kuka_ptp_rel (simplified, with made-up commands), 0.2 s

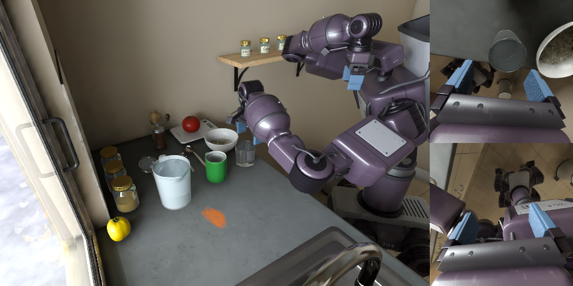R joints 131 15 -46 109 -64 108 -49, 315 140 334, 0 0 -100, 0 -100 0, 94. L joints 79 63 -35 107 86 -112 103, 643 234 141, 0 0 -100, 71 -71 0, 94. Torso joints 154. Camera 535 1087 619, 24 -82 -51, -97 -26 -4

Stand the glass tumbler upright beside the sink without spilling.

R: PTP_REL {A1 0.17, A2 -0.08, A3 0.06, A4 0.19, A5 0.13, A6 -0.10, A7 0.34}
L: PTP_REL {A1 1.47, A2 1.66, A3 -5.61, A4 -1.26, A5 0.16, A6 5.02, A7 -1.23}
